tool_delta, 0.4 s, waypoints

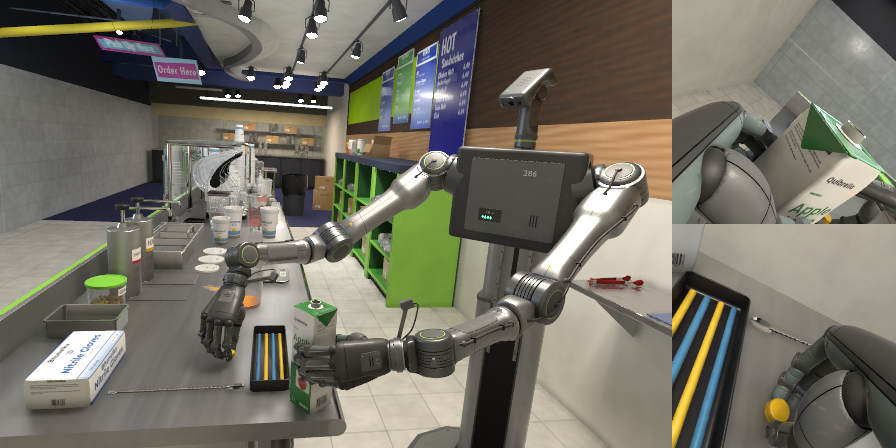R -239 536 959, 0 100 0, -18 0 -98, 18, tips 17 37 148, 25 75 150, 5 72 149, -15 68 145, -33 70 130. L -18 421 797, -69 24 68, 70 0 71, 61, tips 18 -17 148, 25 -95 149, 5 -96 149, -14 -96 145, -33 -106 130. Camera 559, 1 19 98, 100 -6 0

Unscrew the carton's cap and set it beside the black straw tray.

R499503501500500500485t503517495i499486496m500497499r500500499l500501500 L500500500500500500486t502466492i499518498m500511498r500504499l500499500
